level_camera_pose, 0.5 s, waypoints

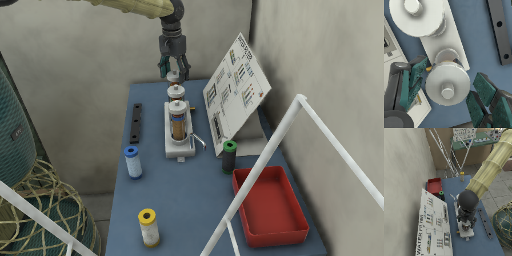R -77 538 976, -1 100 1, -84 -1 54, 70. Camera 721, -2 63 78, 100 3 0
R481634494499600501416499554070

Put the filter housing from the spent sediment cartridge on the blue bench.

R481635494499600501401500489043
